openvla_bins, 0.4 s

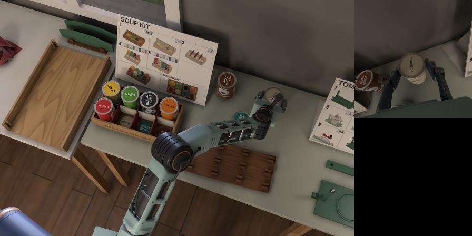R 369 -73 1569, 37 -36 86, 89 39 -22, 73. Camera 1575, -6 -40 -92

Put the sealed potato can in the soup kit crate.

69 102 92 126 116 100 118
